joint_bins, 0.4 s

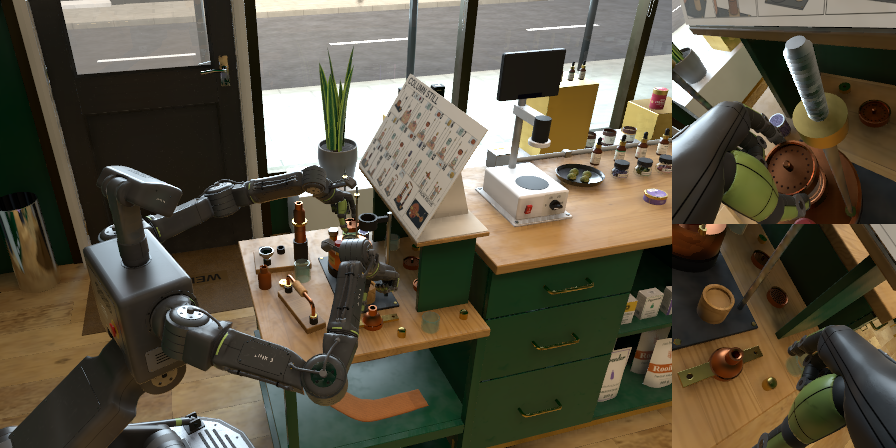R joints 73 56 -46 103 71 -88 23, 521 -278 152, 0 0 -100, 96 26 0, 72, tips 15 -12 123, 15 106 124, 6 44 75, -10 40 67, -21 39 59. L joints 94 7 -72 59 48 -88 83, 674 34 174, 15 -22 -96, -85 -53 -1, 35, tips 16 -13 125, 15 -80 126, 7 -45 63, -11 -43 56, -22 -42 51. Torso joints 201. Base. Camera -263 -1205 1074, 50 70 -50, 81 -58 -1

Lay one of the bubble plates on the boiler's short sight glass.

128 128 128 128 128 128 128 191 128 128 128 128 128 128 128 128 128 128 128 128 128 128 128 125 129 127 130 126 129 130 53 128 128 128 128 128 128 128 128 128 128 128 128 128 128 128 128 128 128 128
